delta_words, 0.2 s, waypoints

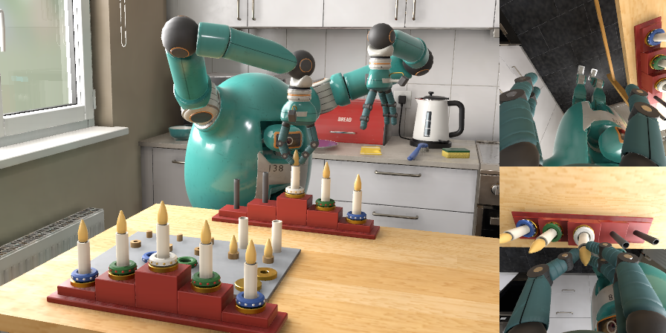R 124 288 1525, -1 100 1, -97 -1 25, 7, tips 0 -12 145, 12 13 147, -12 11 146. L 361 216 1705, 1 100 -1, -66 0 -75, 126, tips 0 75 145, 12 -74 147, -12 -74 147. Base. Camera 467, 0 20 98, 100 -1 0

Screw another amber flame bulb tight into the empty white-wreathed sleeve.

R left 1 near 2 cw 28 close 7t500512494i500490496m500493497 L near 1 B500500500
